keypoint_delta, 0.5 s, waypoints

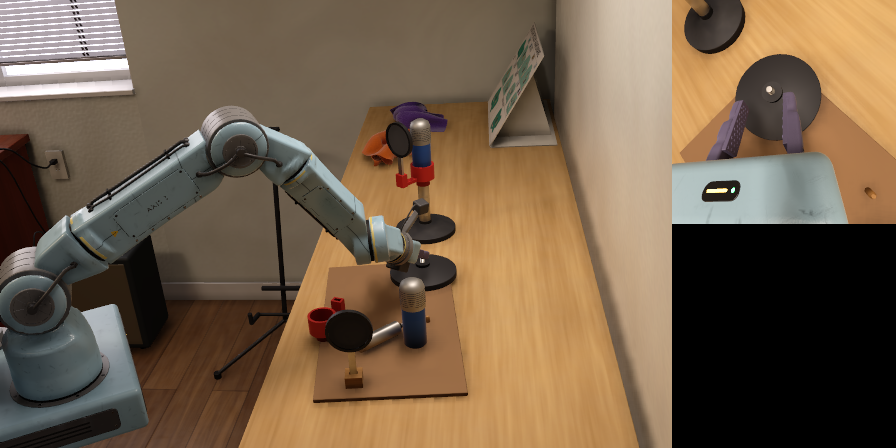R 98 772 1435, 53 55 65, 77 1 -63, 42. Base. Camera 851, -4 43 90, 100 10 0

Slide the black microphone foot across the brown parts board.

R512530521502498500502497500 B500500500
